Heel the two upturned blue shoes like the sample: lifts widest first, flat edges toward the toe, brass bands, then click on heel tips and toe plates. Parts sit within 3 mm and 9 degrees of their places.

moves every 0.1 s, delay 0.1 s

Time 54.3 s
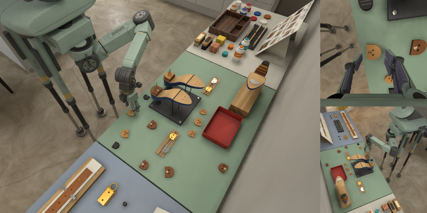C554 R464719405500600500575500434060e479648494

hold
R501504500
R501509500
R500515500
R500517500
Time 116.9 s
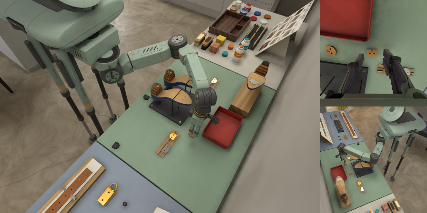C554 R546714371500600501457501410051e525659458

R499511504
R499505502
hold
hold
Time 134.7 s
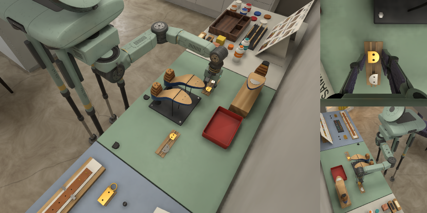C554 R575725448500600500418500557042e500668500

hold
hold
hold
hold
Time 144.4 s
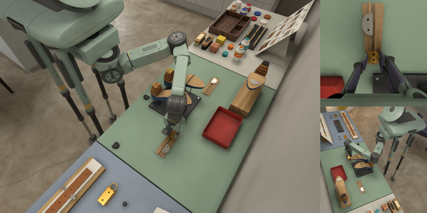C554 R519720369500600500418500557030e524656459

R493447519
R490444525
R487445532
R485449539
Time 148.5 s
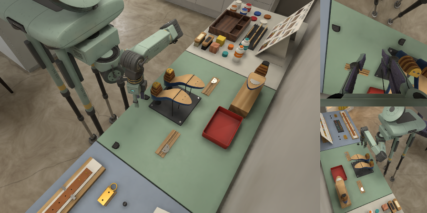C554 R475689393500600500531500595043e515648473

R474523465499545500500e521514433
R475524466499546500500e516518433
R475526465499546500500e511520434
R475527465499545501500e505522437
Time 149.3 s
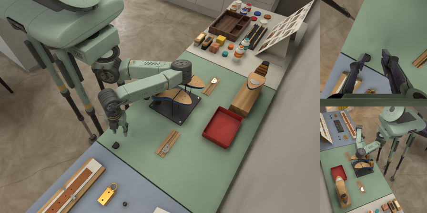C554 R454711363500600501600500490043e527663418

R485519478499529500500
R490513485499520500500
R495507492499511501500
R499502497
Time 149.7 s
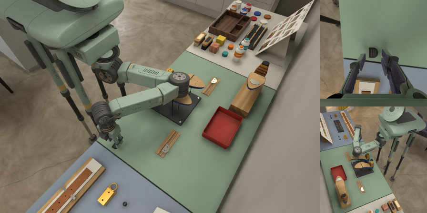C554 R448718355500600500588500453043e524669403

R501500499500500500500
hold
hold
hold
Re500493502
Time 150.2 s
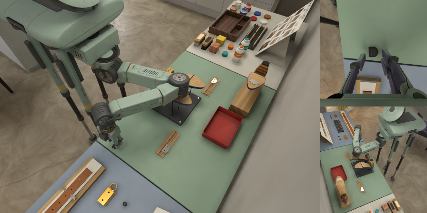C554 R448718355500600500588500452043e523670403

Re500481505
Re499472507
Re498474506
hold
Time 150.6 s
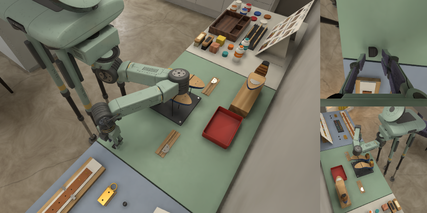C554 R448718355500600500588500452043e523663405

hold
R500504500
R500509501500501500500
R500515501
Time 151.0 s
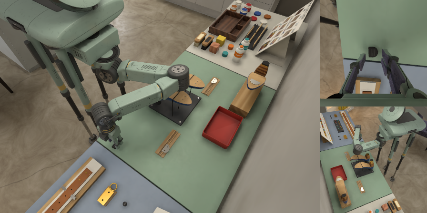C554 R448719355500600500588500452043e523660405

R500518501
R500515500
R500510500499500500479
R500506500
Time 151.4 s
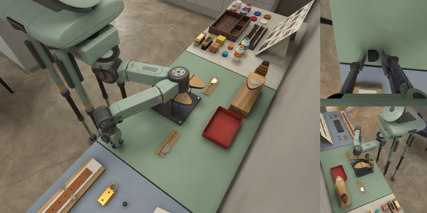C554 R448726355500600501588500452043e523663405

R500503500500500500500
hold
hold
hold
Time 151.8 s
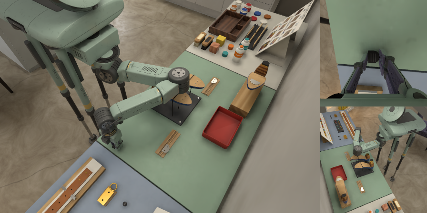C554 R448727355500600500588500452029e524664405

R500497500
R500493500500500500490
R500488500
R500485500
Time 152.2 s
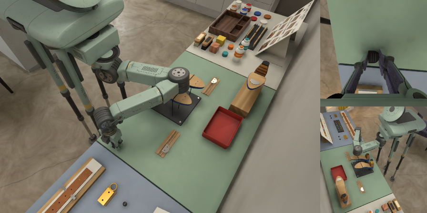C554 R448726355500600500587500452028e524663405

R500486500
R500489500
R500494500
hold
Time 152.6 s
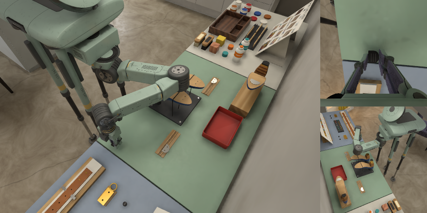C554 R448720355500600500588500452028e523661405

hold
hold
B499501500
B498505500
B496510500
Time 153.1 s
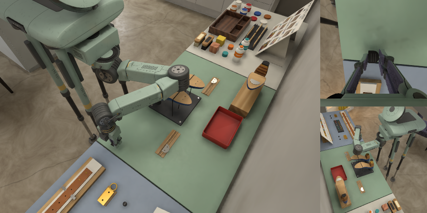C554 R448720355500600500588500452028e523660406

B493516500
B490522500
B488527500
B487531500
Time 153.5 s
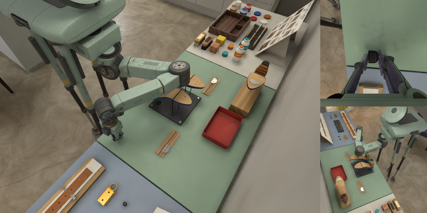C554 R450720363500600500588500452028e524660412

B485534500
B484537500
B483539500
B482542500
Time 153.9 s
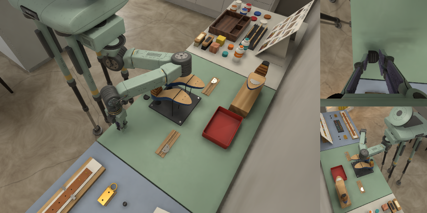C554 R453720380500600500588500452028e527660428

B481543500
B481544501
B481543501
B481542500
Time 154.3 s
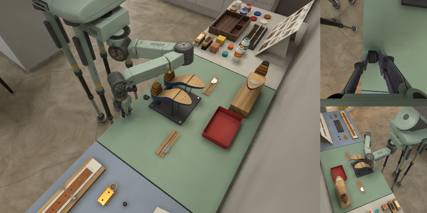C554 R457720399500600500588500452028e531660447

B482539500
B484537500
B485534500
B487531500
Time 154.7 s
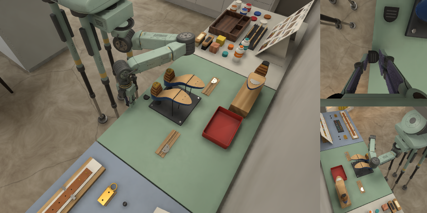C554 R460720417500600500588500452028e534660466

B488527500
B491522500
B493517500
B495511500
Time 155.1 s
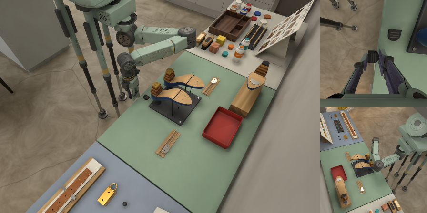C554 R462719429500600500588500452028e537660478

hold
hold
hold
hold
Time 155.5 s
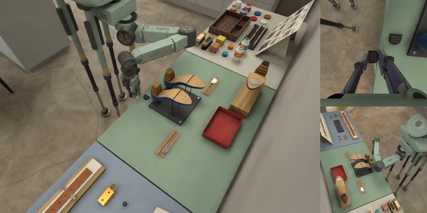C554 R462720431500600500588500452028e537660481

hold
R502497500500494500500
R505493499500486500500
R509486498500475500500
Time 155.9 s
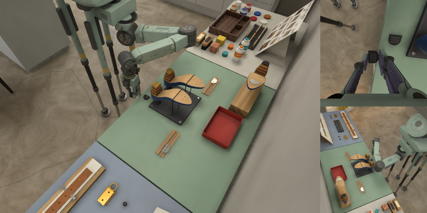C554 R463719431500600500590500457028e537660481

R511480497500465500500
R512476497500457500500
R513473497500452500500
R513472498500451500500
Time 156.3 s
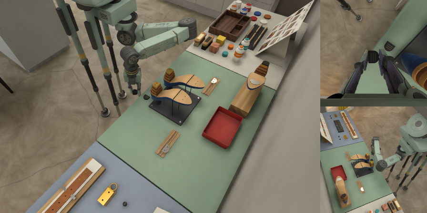C554 R468710430500600500599500510028e537653487

R513472498500451499500e497479515
R514472497500451499500e497485512
R514473497500452500500e499491511
R515473497500451500500e499492510
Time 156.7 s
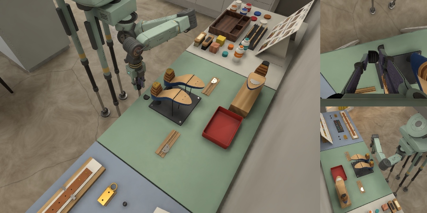C554 R473698429500600500568500573028e536644493

R516474496500451500500e499493509
R519477496500452500500e498492510
R521479496500452500500e497488513
R523483495500451499500e498492511
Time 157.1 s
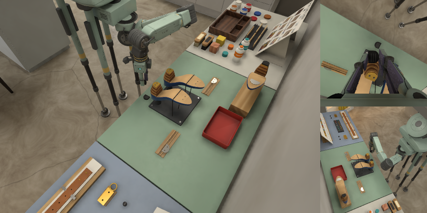C554 R481687427500600500502500600028e535640498

R525487495500451499500e497491512
R526493494500454500500e500498509
R526497495500457500500e501501508
R520501496500467500500e500499507
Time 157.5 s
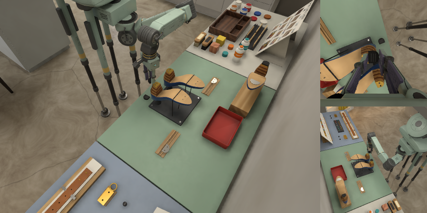C554 R492682425500600500438500578028e534637503

R514502497500477499500
R506501499500488499500
R502501500
hold
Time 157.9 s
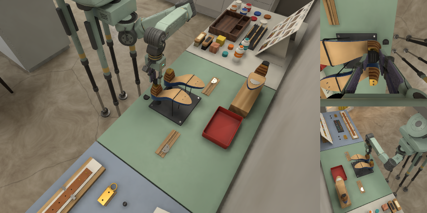C554 R497683424500600500418500557029e534636505

hold
R500501500500500500500
R500503499500499500500
R500506499
R499507499
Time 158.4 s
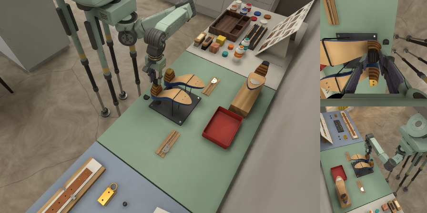C554 R497683424500600500417500556029e534636505

R499506500
R500504500
hold
hold
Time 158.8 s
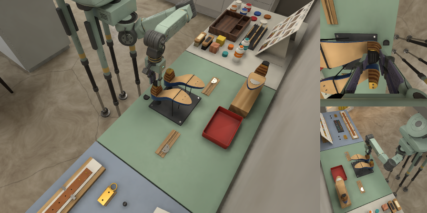C554 R497686424500600500417500556030e534637505

R500501500
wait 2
R501503500
R501505500
R501508500
R501509500
R501510500
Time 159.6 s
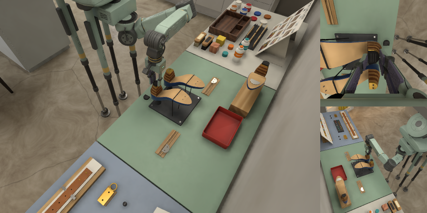C554 R497686424500600500417500556030e535637505

R501508500
R501505500
R501502500
R501499500
R501497500
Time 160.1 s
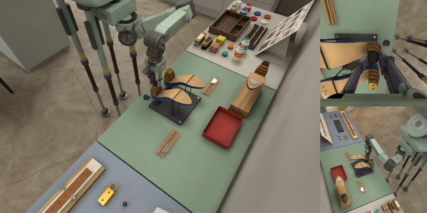C554 R496686424500600500417500556030e535638505

R501496500
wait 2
R501496500500500500510
R501496500500500500509
hold
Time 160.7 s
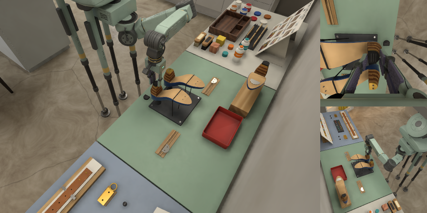C554 R497686424500600499417500556034e535637505

hold
R497499501500502500500
R493496504500506500500
R485492509500514499504
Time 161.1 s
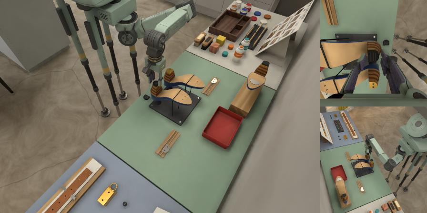C554 R496685424500600500418500558039e534637505

R475490515499524498500
R469495519499533498500
R468507519500539497500
R473524516500542497500
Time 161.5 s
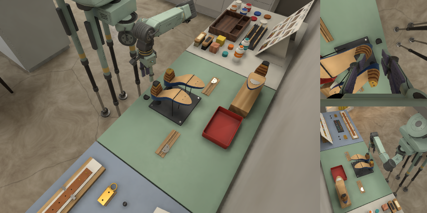C554 R485682431503600498446503584043e535638505

R482539511501543496500
R492548505501542496500
R498552501501542496500
R502549499502539496500
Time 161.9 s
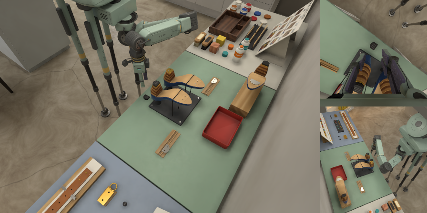C554 R479699434507600495506504600043e539650499

R503543498502534496500
R502532498501526497500
R502521499500517498500
R502511500500509499500
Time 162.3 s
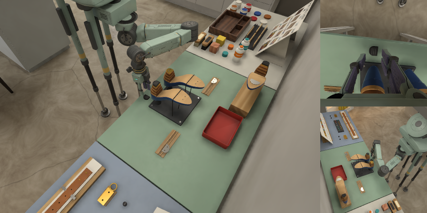C554 R480716434510599494550500587043e541663496

R501504500
hold
hold
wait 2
R500504500
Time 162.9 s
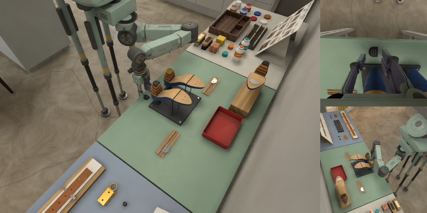C554 R480718434510599493554500584043e542665497

R499510499
R499515499
R499518499
R500515500
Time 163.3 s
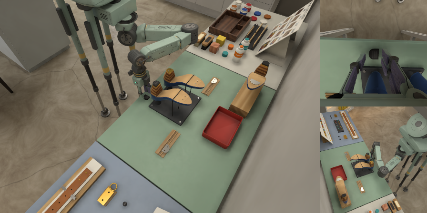C554 R480723433510599493554500584043e542667496

R500510500500500500479
R500506500
hold
R500501500
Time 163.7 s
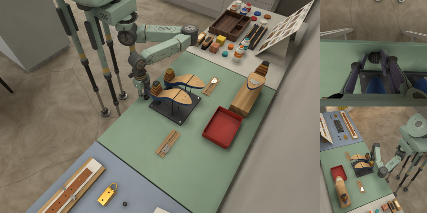C554 R480727433510599494554500584036e542669496

hold
hold
hold
hold
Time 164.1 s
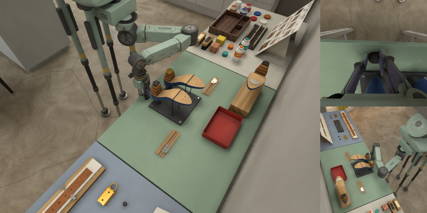C554 R480727433510599493554500584028e542669496

R500500500500500500490
hold
hold
R499497499500496501500
R498492499499490501500
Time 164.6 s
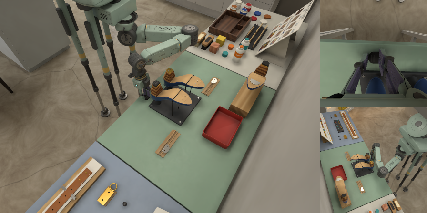C554 R480727433510599493554500584028e542669496

R497486499498480502500
R496481498497470503500
R497478498496461504500
R498477499496456505500
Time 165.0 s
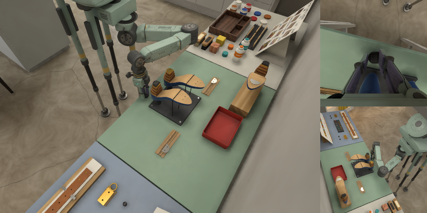C554 R478721433509599493529504596028e542666495

R500476500496453505500
R503477501497452505500e499484509
R505477502497452505500
R508478503497452505500
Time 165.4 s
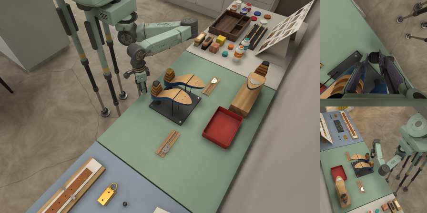C554 R478711433507600493462509592028e541658498

R510479505497452505500
R511480506497452505500
R512481506498453505500
R514482506499453506500
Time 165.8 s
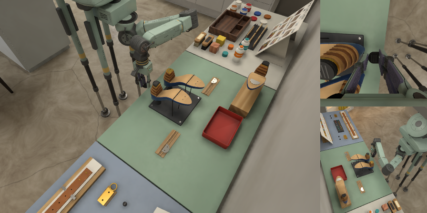C554 R482702435504600492411508545028e539650507

R515483507499453506500
R516484508499452506500e494488527
R517484508499451505500e498500522
R517485508500452505500e497498522
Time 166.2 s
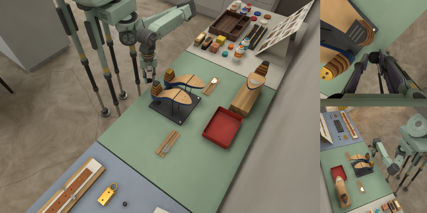C554 R488695438501600492403499477028e537642518

R518487508500452505500e496497520
R518487508500452505500e496498520
R518489509500453506500e493494523
R520489509501452506500e495499520
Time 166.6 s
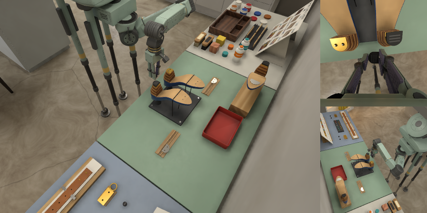C554 R496689441499600491442492419028e535642527

R519490510502453506500e495499519
R520492509502453506500e492495520
R520493509502453505500e494498518
R521494510502453505500e492496518
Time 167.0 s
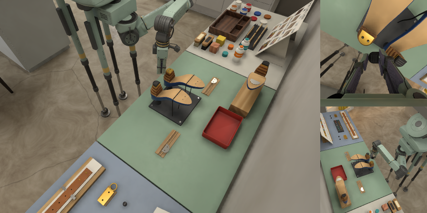C554 R504684445496600491509491401028e532641536

R520496509502455505500e488489520
R518498509502459505500
R514499507502468504500
R510500505501478503500e496499507
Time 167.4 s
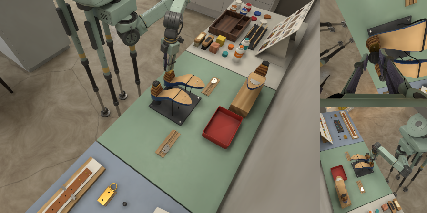C554 R512682450494599490568497427028e527637544

R505501502501489501500e502505502
R502501500500496500500
hold
hold
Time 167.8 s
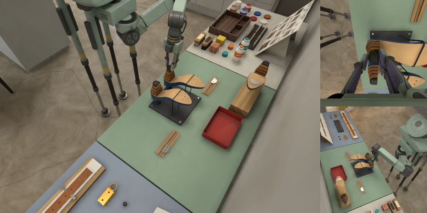C554 R515683451494599490582500443029e526637546

R500501500500500501500
R500503500
R500506500499500501500
R500507500
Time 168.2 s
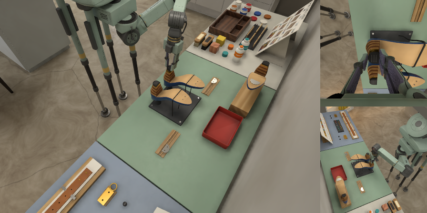C554 R515683451493599490582500443030e526637546

R501506501
R501505501
R500503500
hold
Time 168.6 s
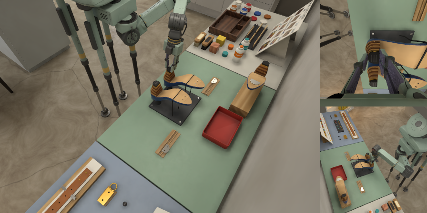C554 R515686451492599489582500443030e527639547

hold
R500503500
R501506500
R501508500
R501510500
hold
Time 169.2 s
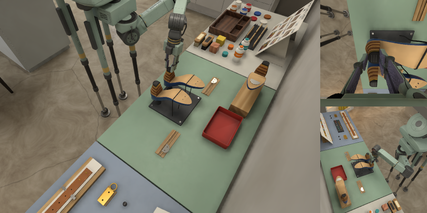C554 R515686451492599489582500443030e527639547

R501509500
R501506500
R501502500
R501499500
